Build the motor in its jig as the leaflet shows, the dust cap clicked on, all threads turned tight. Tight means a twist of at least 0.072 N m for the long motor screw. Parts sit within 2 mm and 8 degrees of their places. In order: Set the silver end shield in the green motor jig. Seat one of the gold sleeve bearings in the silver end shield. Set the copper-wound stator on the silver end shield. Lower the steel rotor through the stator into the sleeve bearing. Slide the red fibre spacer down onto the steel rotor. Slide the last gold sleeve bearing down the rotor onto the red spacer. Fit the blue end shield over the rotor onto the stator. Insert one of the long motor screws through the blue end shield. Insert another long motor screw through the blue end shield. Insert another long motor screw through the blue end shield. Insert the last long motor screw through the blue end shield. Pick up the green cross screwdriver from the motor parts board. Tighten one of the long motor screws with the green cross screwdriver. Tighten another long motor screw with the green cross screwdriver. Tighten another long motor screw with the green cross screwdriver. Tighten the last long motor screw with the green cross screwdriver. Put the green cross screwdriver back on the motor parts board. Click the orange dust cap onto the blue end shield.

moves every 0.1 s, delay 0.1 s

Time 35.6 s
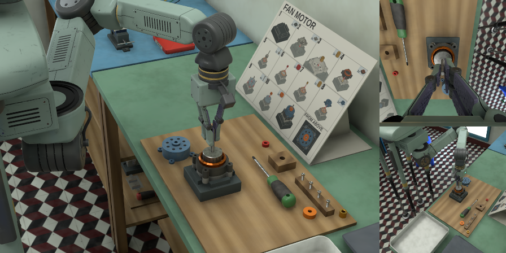C533 R513679514500600500408500462007e437626563

R500509500
R500509500
R500505500
hold
hold
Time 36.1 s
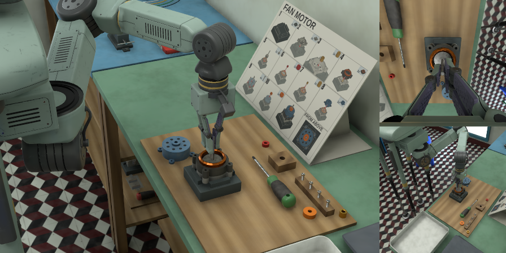C533 R513683514500600500408500462007e437627564

R500500500500500500515
hold
hold
hold
hold
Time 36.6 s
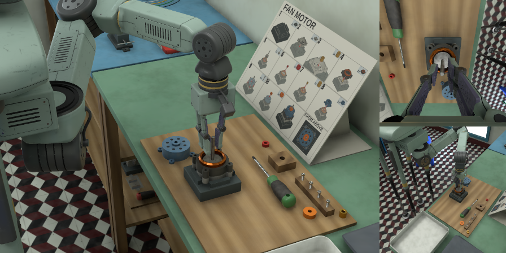C533 R513683514500600500408500462022e437628564

hold
R500494500
R500481500
R501467501
R501455502
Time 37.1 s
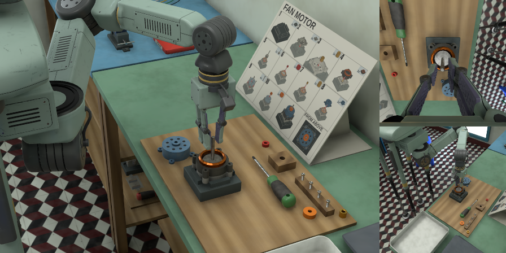C533 R513678514500600500408500462022e437626563

R509462509
R522484522
R531506532500500501512
R534521534500500500500e517510503
R534527534
